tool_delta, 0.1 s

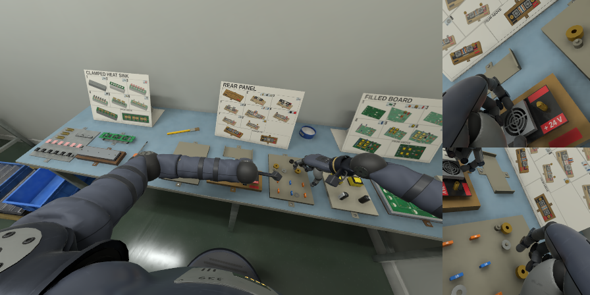R 340 536 314, 0 100 0, -48 0 88, 51, tips 15 1 124, 15 90 125, 6 44 75, -10 40 66, -21 39 59. L 110 591 343, 0 100 0, -18 0 -98, 23, tips 16 -20 106, 17 -73 107, 6 -45 64, -10 -42 57, -22 -41 52. Base. Camera 1427, 0 76 66, 100 0 0

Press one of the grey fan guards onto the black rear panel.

R501495502500500507484t500512486i500488482m500500500l500500500 L500500503500500500485t500498500i501503499m500500500r500500500l501500500 B500500500
